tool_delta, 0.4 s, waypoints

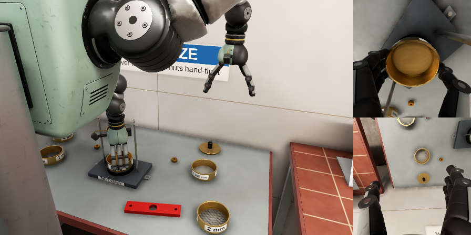R 179 261 767, 0 100 0, -94 0 33, 126, tips 0 -75 145, 23 74 147, 0 74 147, -23 74 147. L -224 579 815, -1 100 0, -26 -1 96, 97, tips 0 58 146, 23 -52 147, 0 -56 146, -23 -52 147. Base. Camera 650, 1 43 90, 100 -1 0

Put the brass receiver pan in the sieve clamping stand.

R500500499 L499500513500500500485t500479500i500511500m500517501r500512500 B500500500
